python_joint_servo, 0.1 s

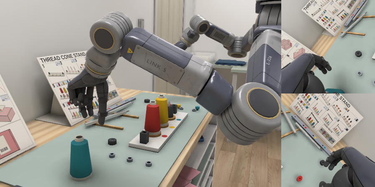R joints 54 71 -75 114 52 -83 41, 486 -174 170, 0 0 -100, 98 19 0, 35, tips 15 22 124, 24 72 126, 6 72 125, -10 40 66, -21 39 59. L joints 76 61 -55 83 75 -86 -34, 485 438 153, 1 0 -100, -89 45 -1, 53, tips 15 -12 125, 24 -80 126, 6 -81 126, -10 -40 66, -21 -39 60. Torso joints 571. Base. Camera 117 961 372, 40 -88 -25, -91 -42 0
right.servo_j([0.946, 1.237, -1.317, 1.986, 0.913, -1.441, 0.711])
right.gripper.move(0.035)
right.move_thumb(0.015, 0.022, 0.124)
right.move_index(0.024, 0.072, 0.126)
right.move_middle(0.006, 0.072, 0.125)
right.move_ring(-0.010, 0.040, 0.066)
right.move_little(-0.021, 0.039, 0.059)
left.servo_j([1.331, 1.066, -0.952, 1.445, 1.310, -1.496, -0.596])
left.gripper.move(0.053)
left.move_thumb(0.015, -0.012, 0.125)
left.move_index(0.024, -0.080, 0.126)
left.move_middle(0.006, -0.081, 0.126)
left.move_ring(-0.010, -0.040, 0.066)
left.move_little(-0.021, -0.039, 0.060)
torso.move(0.571)
base.move(0.000, 0.000, 0.000)

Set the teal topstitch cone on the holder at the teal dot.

right.move_index(0.024, 0.072, 0.125)
right.move_ring(-0.010, 0.040, 0.067)
left.servo_j([1.300, 1.112, -0.915, 1.275, 1.330, -1.489, -0.722])
left.move_thumb(0.015, -0.013, 0.125)
left.move_ring(-0.010, -0.040, 0.065)
